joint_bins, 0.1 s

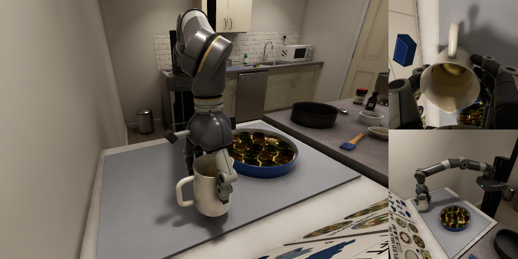R joints -13 68 -6 38 -17 83 137, 831 155 130, 8 3 -100, -88 -47 -9, 85, tips 0 -56 176, 30 43 178, 0 52 178, -30 44 178. Torso joints 859. Base. Camera 1183 153 435, -90 -9 -43, -8 100 -4

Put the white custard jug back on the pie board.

127 132 125 126 130 126 141 118 128 128 128 128 128 128 128 128 128 128 128 128 128 128 128 128
